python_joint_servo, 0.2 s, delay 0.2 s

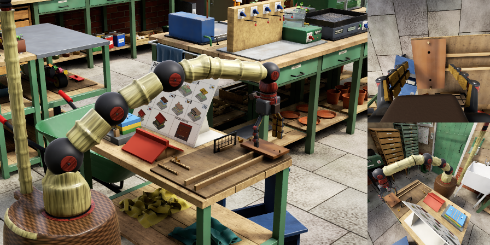R joints 15 50 7 44 0 77 73, 814 -209 71, 3 0 -100, -100 -3 -3, 112. Torso joints 55. Base. Camera -760 -1544 952, 60 71 -37, 76 -65 -1
arm.servo_j([0.263, 0.880, 0.116, 0.772, 0.004, 1.339, 1.280])
arm.gripper.move(0.112)
torso.move(0.055)
base.move(0.000, 0.000, 0.000)

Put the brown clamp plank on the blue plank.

arm.servo_j([0.265, 0.930, 0.101, 0.719, 0.008, 1.389, 1.278])
torso.move(0.053)
